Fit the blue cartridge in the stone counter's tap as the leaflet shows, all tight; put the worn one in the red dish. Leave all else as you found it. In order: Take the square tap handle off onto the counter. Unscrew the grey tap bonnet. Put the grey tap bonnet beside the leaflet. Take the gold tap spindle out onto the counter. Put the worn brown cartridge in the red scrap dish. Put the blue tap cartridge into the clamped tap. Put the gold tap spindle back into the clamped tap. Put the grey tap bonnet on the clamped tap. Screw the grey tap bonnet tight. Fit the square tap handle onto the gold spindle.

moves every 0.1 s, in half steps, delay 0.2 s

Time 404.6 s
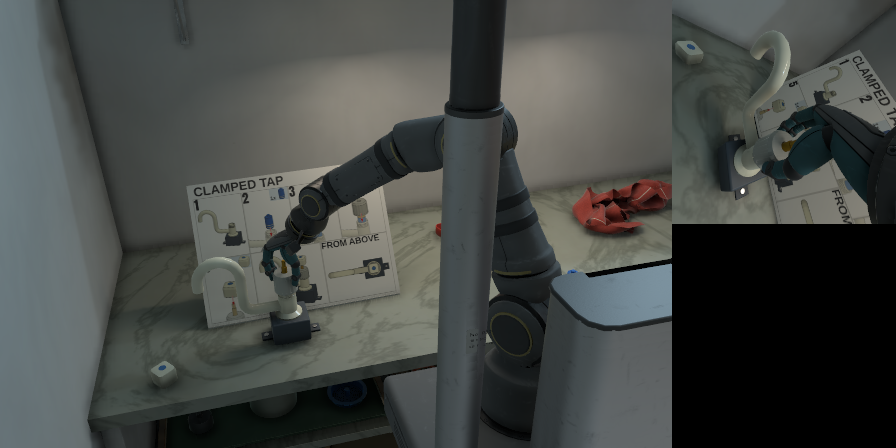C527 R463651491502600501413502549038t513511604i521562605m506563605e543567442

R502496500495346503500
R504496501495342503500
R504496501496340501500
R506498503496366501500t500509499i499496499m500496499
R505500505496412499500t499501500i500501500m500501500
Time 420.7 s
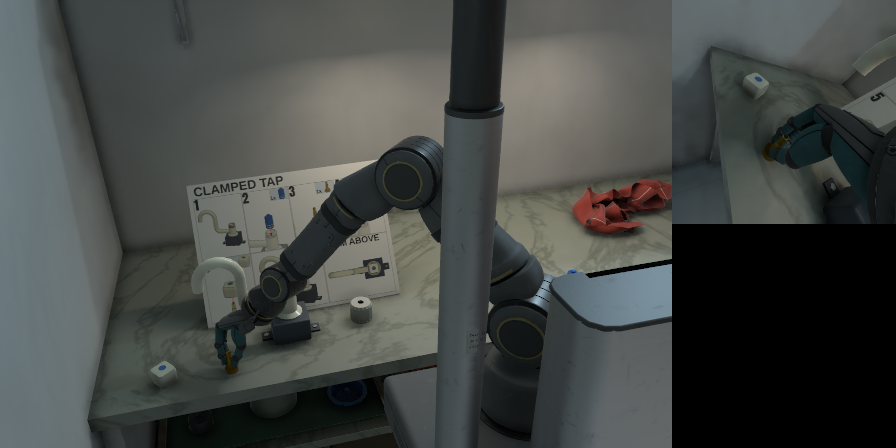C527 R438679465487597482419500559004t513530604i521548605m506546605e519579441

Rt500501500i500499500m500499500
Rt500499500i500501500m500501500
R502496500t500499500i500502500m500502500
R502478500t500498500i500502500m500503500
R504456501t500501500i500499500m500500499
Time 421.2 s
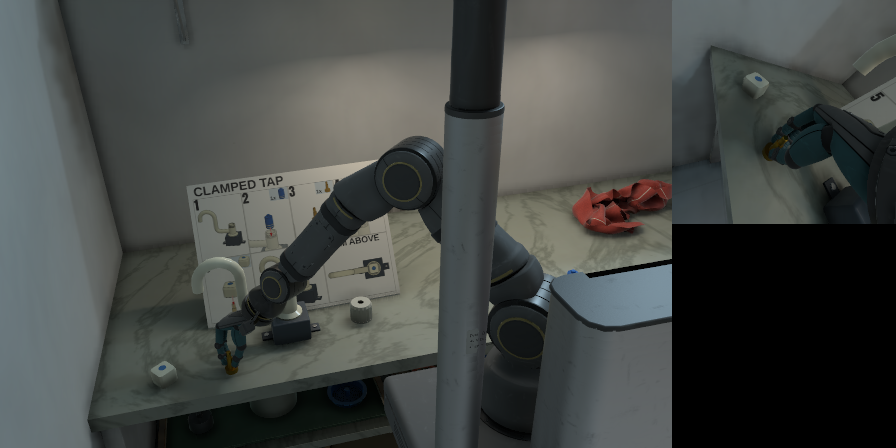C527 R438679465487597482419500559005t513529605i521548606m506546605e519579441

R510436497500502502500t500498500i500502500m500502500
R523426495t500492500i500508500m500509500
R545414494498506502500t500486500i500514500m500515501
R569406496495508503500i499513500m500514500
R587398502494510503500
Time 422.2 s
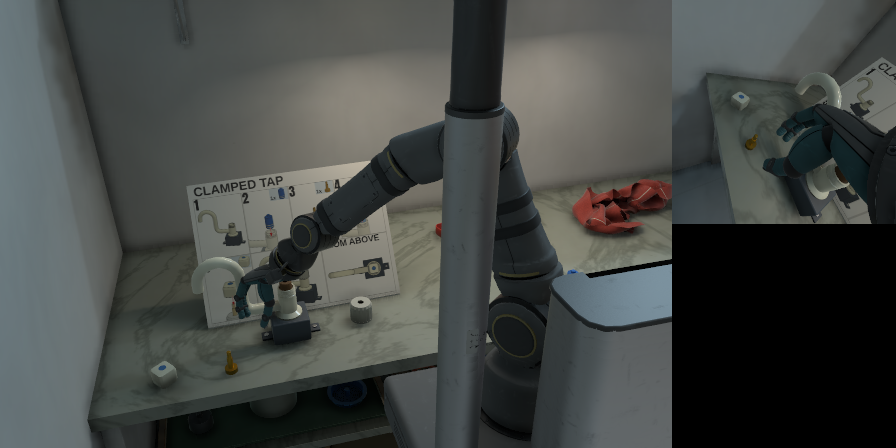C527 R453653465482596480423499564037t513515605i520564606m506564605e542564432

R562468602493508505500
R534490606493508505500
R499512595495508503500
R477528580495508503500
R470536554
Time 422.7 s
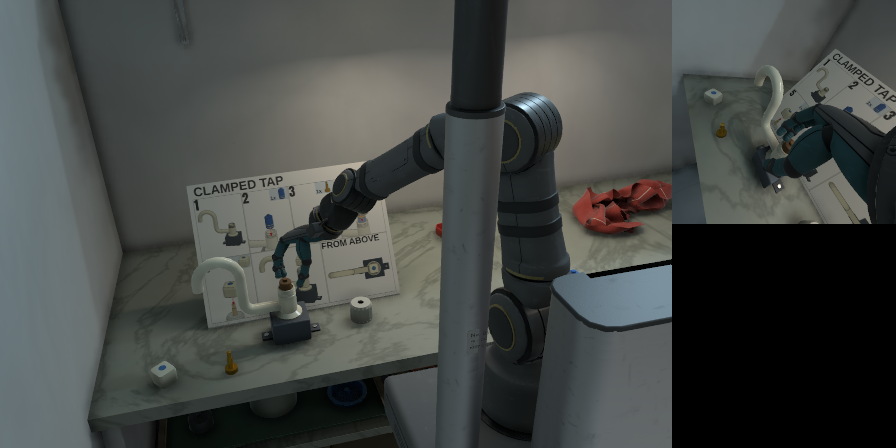C527 R468643483478595477427500568037t513515605i520564606m506564605e550563433

R475542533
R486542516
R493540505
R500528502
hold
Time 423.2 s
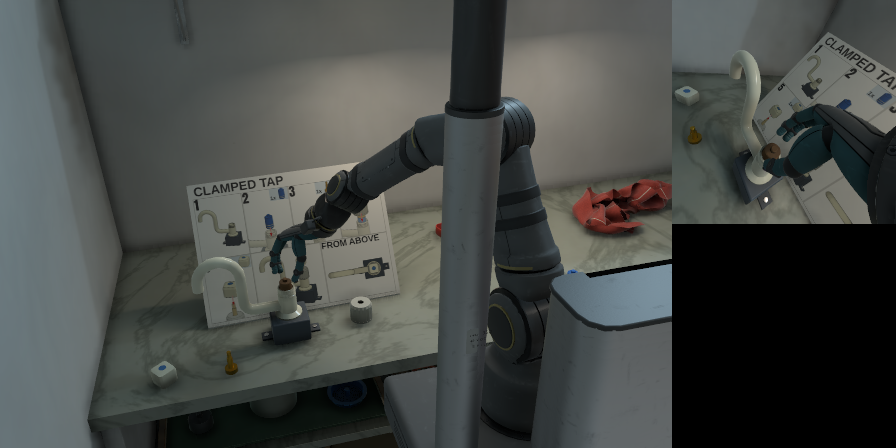C527 R464650492476594476429500570037t513515605i520564606m506564605e546566442

hold
hold
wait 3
R500500500t500506500i500494500m499495500
R500502500
Rt500506500i500494500m500495500
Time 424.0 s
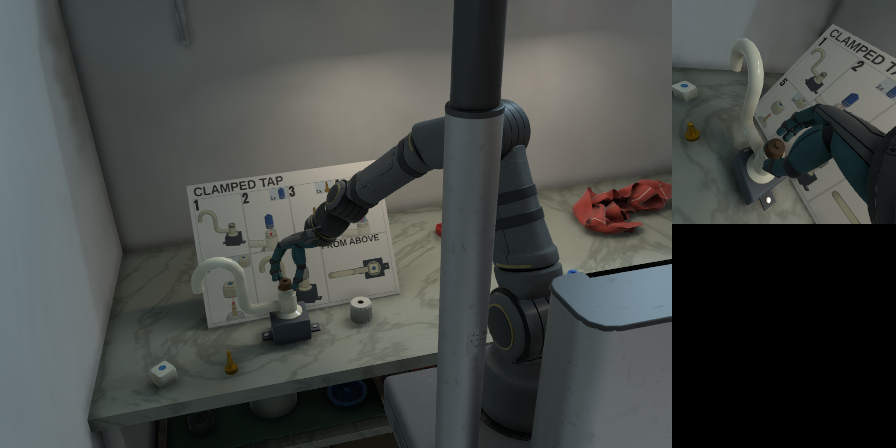C527 R464653492476594476429500570037t513515605i520564606m506564605e546567444

Rt500505500i500494500m500495500
Rt500504500i500494500m500495500
Rt500504500i500494500m500495500
Rt500499500i500497500m500498500
R502496500t500504499i500497499
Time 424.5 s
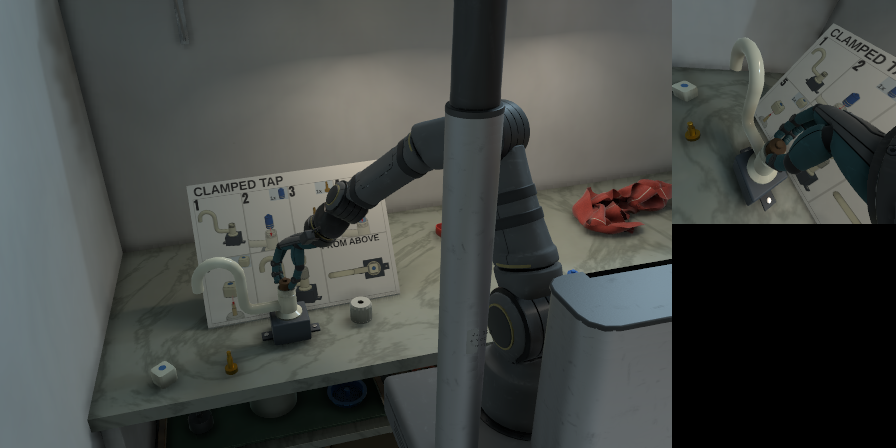C527 R464654492476594476429500570022t513522605i520556606m505557605e546567445

R502478498t501508497i499496498m500497498
R502456498t501512497i499495498m500495498
R507440495500502500500
R519436495500504500500i499493498
R553442497500510500500
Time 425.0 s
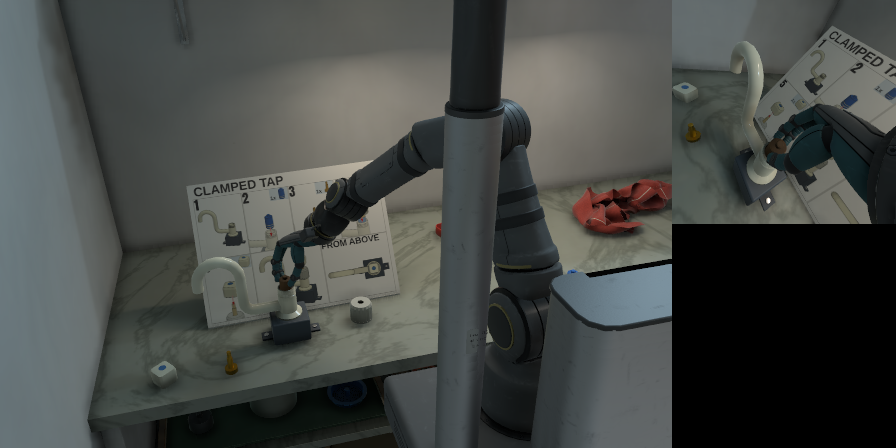C527 R464652491476594476429500570018t513524604i520554605m505555605e546567443

R588450504500514500500
R618462525500520500500
R633474545500522500500
R638486564498524500500
R639496578498524500500
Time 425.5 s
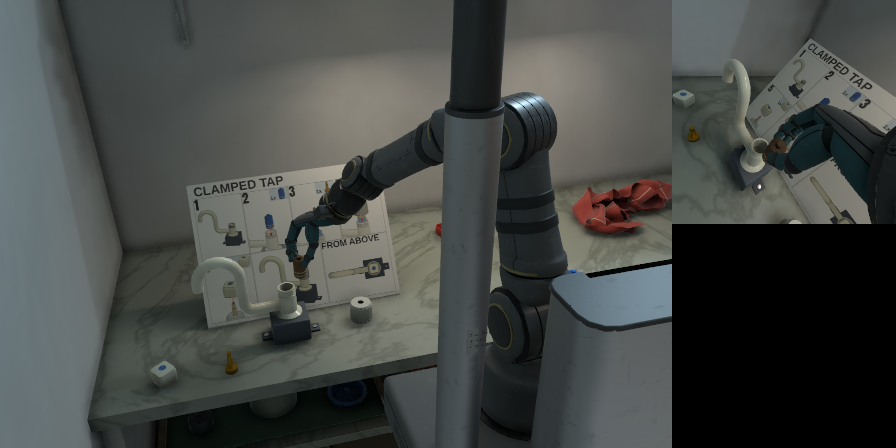C527 R476640492474594478435500576018t513524604i520554605m506555605e553562429

R635502586498524500500
R631508591500524500500
R628512597500524498500
R626516598500524498500
R623520602500526498500
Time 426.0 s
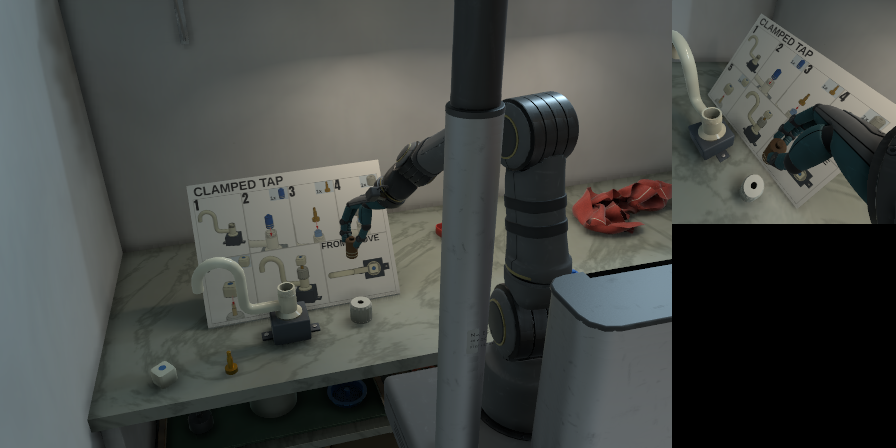C527 R499640506471594482446500584018t513524604i520554605m506555605e555561429

R621522604500526500500
R617524605500526500500
R614526607500524500500
R612530609500524500500e515534579
R610532610502524500500
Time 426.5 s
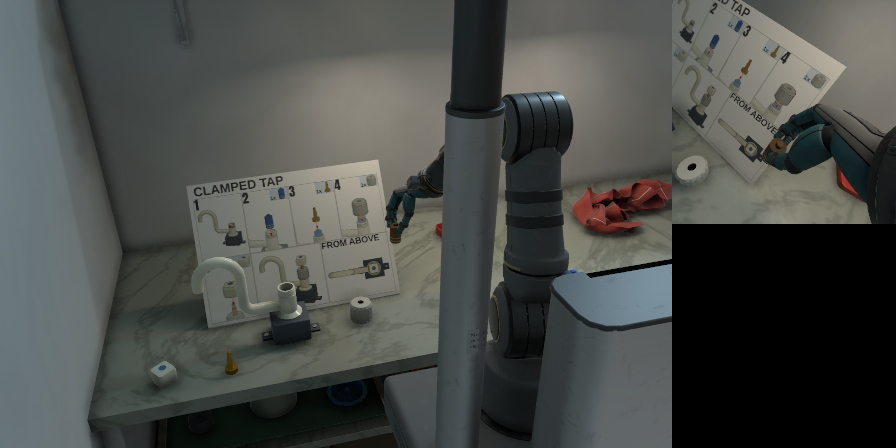C527 R524644527468594487462500593018t513524604i520554605m506555605e559565442

R607536614502526498500
R603538615502526498500
R599542617500526498500
R594544618500524500500
R590548620502524500500
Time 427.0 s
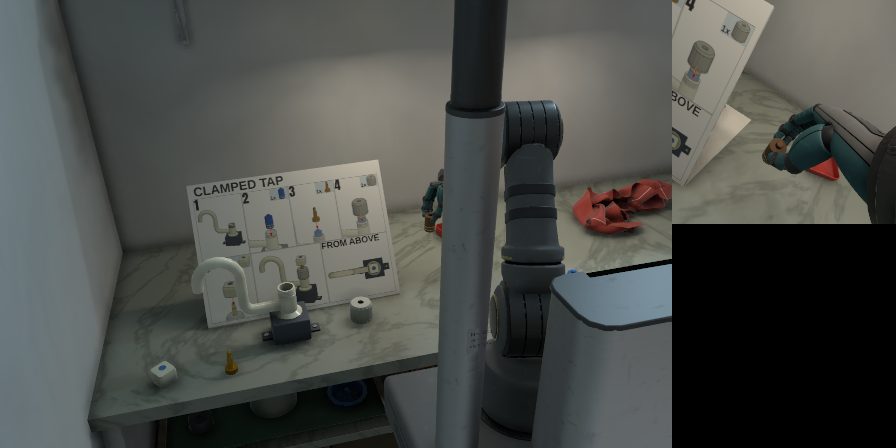C527 R545650548467594492478501597018t513524604i520554605m506555605e563575459

R586552621502524500500
R576554618502524500500
R565554610502524500500
R548548592502520500500
R532538571502516500500
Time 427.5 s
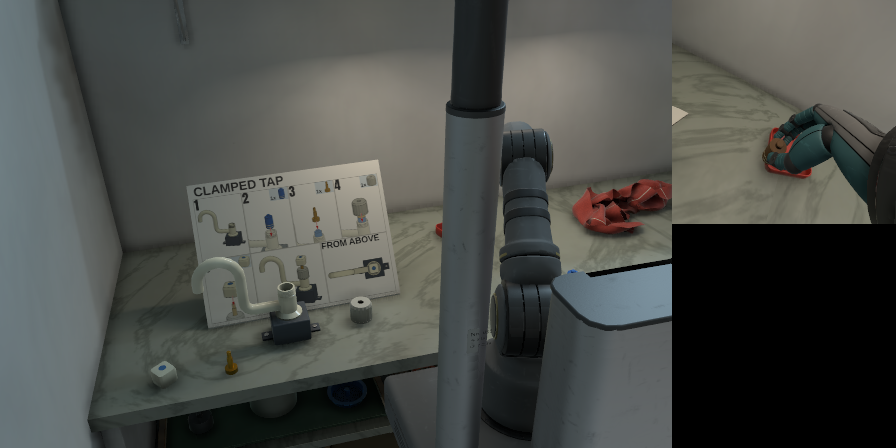C527 R562660571466594496493501600018t513524604i520554605m506555605e567595475

R518524545
hold
hold
hold
hold
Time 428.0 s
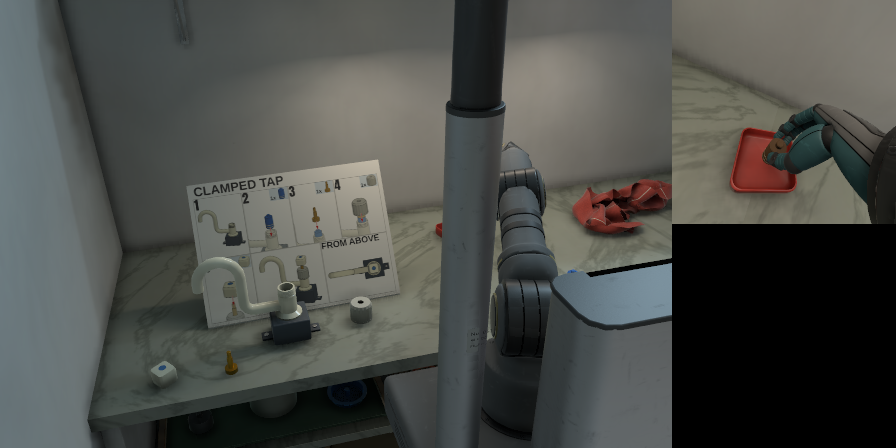C527 R567666582466594499501501600018t513524604i520554605m506555605e569609481

hold
hold
hold
R498498498
hold
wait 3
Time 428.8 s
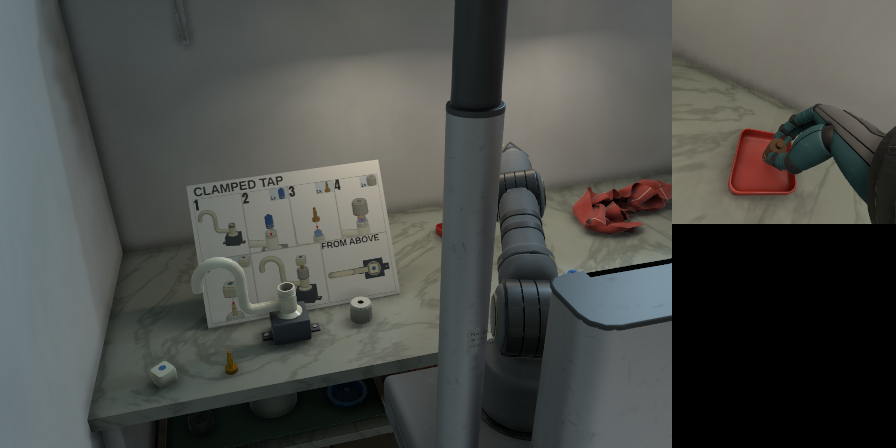C527 R567666583466594500501500600018t513524604i520554605m506555605e569609481

R498516500501500496500
R498530500501500494500t502510497
R498542500
R500542500501500496500
R500538500
R500530500
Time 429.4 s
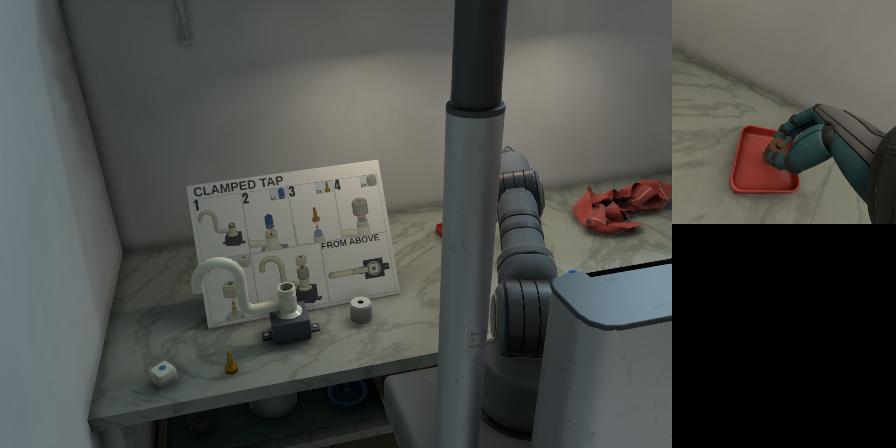C527 R567669582468595500501500600018t513524604i520554605m506555605e568610481

R500520500
hold
hold
hold
hold
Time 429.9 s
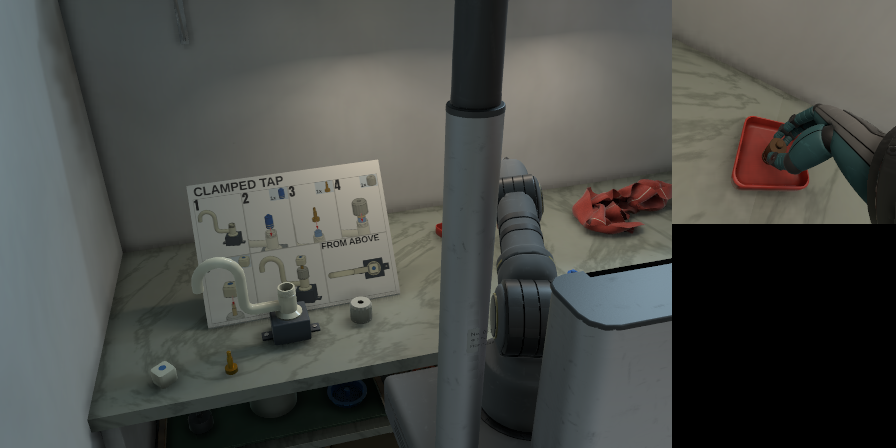C527 R567675583468595500501500600018t513524604i520554605m506555605e568612482

Rt501505499i500496499m500498499
Rt499500500i500499500m500499500
Rt500499500i500501500m500501500
R500496498t500499500i500502500m500502500
R502478498t500498500i500503500m500503500
R507456493500502500500t500498500i500503500m500503500
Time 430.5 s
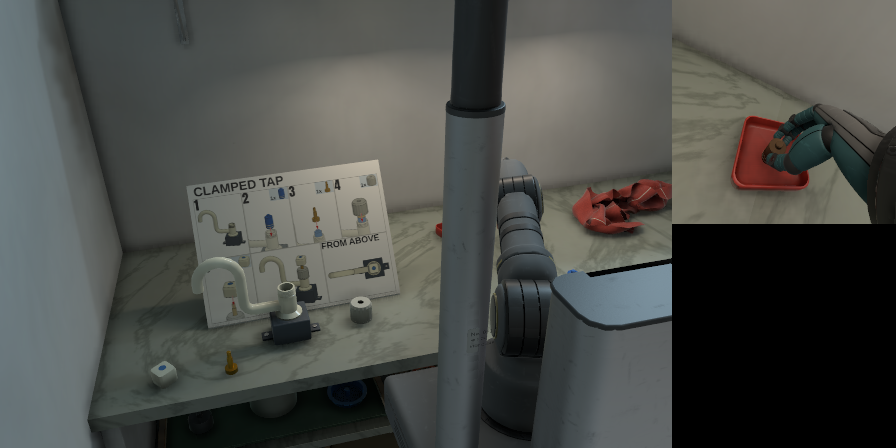C527 R567675583468595500501500600021t513522604i520555606m506556605e568612482

R526436473500506502500t500493500i500508500m500507500
R548430446501510504500t500498500i500503500m500502500
R570436419501512506500t500496500i500504500m500504500
R585450399501514508500
R595466386501514508500e536400428
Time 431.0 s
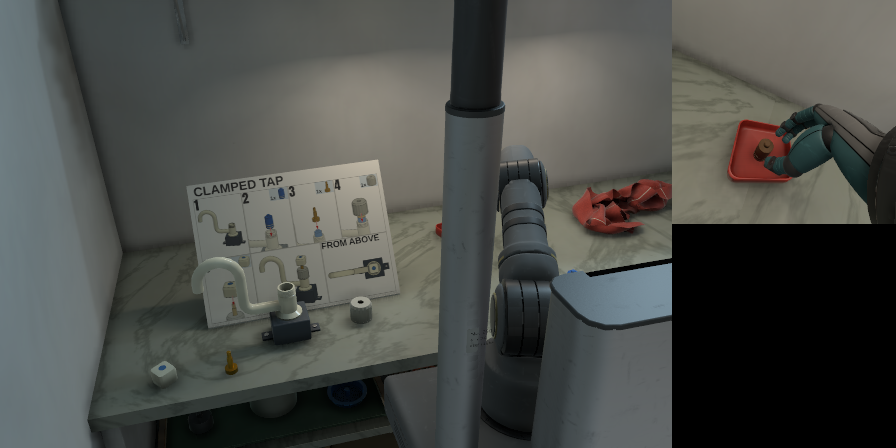C527 R572665577467594503505499600031t513518604i520561606m506561605e570598477

R599480383499514508500e539416427
R600490381499514508500e540432429
R602498381499514508500e542444433
R602506381501514508500
R604512381501514510500
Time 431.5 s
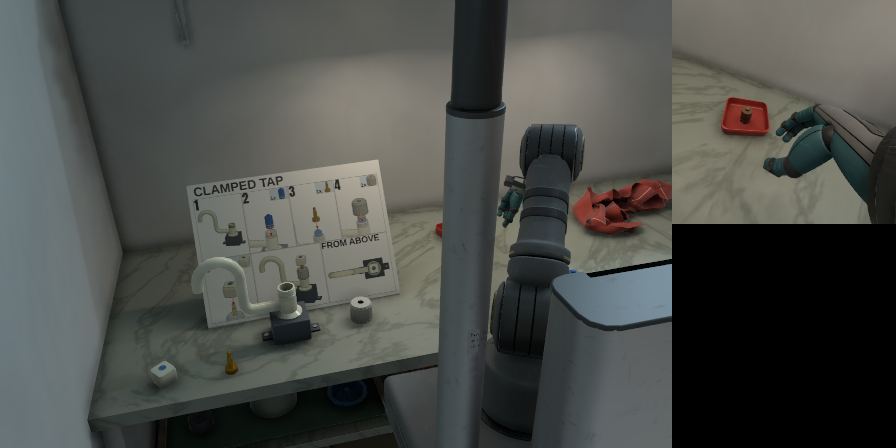C527 R591660555463592507515499599034t513516604i520563606m506563605e577582463

R602516381501516510500
R601522383499516508500
R594526388499514508500
R587528399499512508500
R570528417501510506500
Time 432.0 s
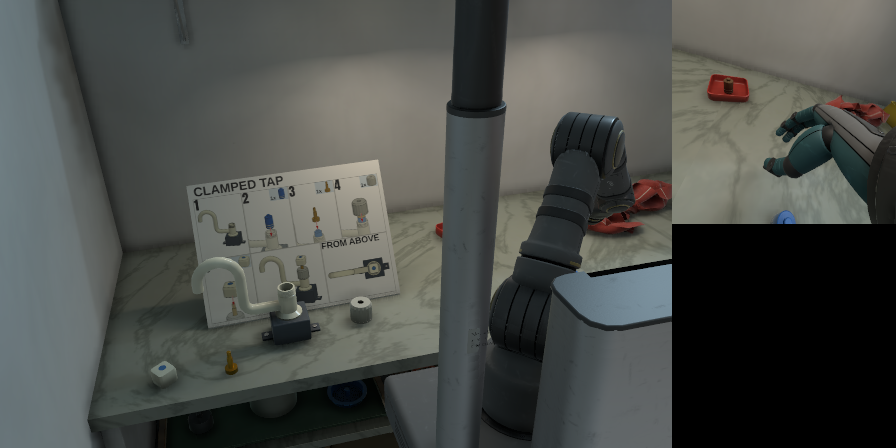C527 R608663535459590511524499597034t513516604i520563606m506563605e584577454

R553526439499508504500
R532518462500506502500
hold
hold
hold
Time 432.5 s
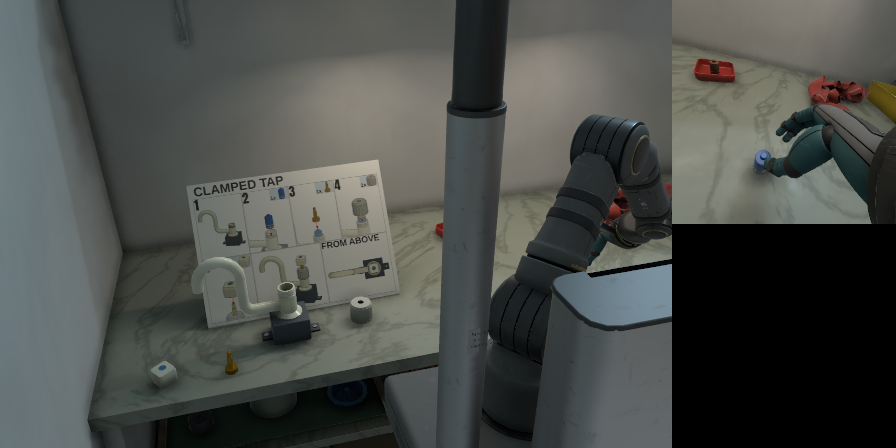C527 R619667521456589514530500595034t513516604i520563606m506563605e590577449

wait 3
R494512499
R488524498
R484534500
R482538501t500503500i500496499m500498500
R481536503t500505500i500494499m500496500
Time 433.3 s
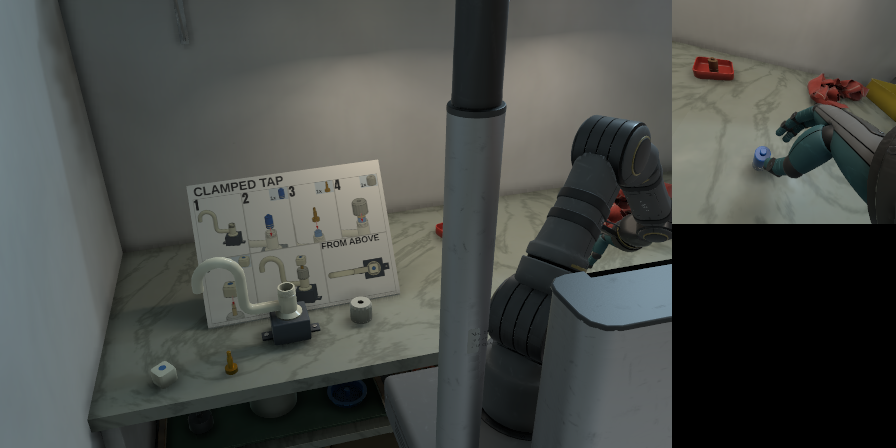C527 R619669521456589514531500595034t513516604i520563606m506563605e590577449

R483532504i500494500m500496500
Rt500504500m500496500
R494512503t500504500i500496500m500496500
Ri500495500m500496500
Rt500504500i500495500m500496500
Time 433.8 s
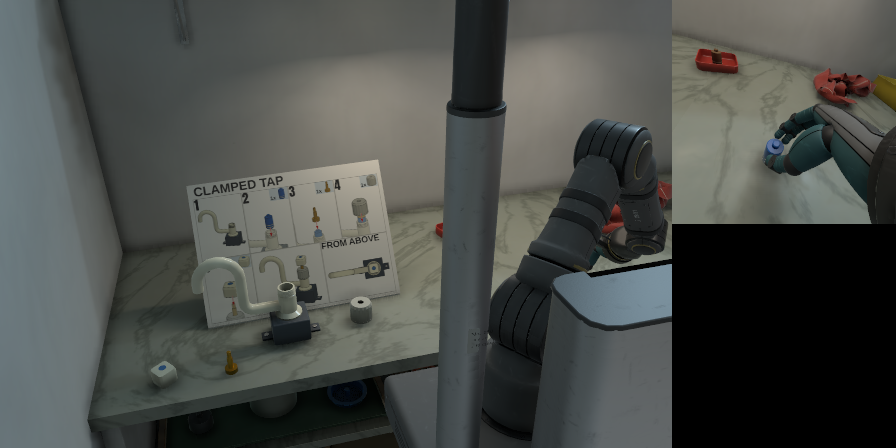C527 R616675521456589514531500595025t513521604i520557605m506559605e592579450

Rt500499500i499500500m500496500
R498498500m500496500
R498484500m500498500
R500470500t500506499i500495499m500500499
R500462500t500511498i500493499m500499499
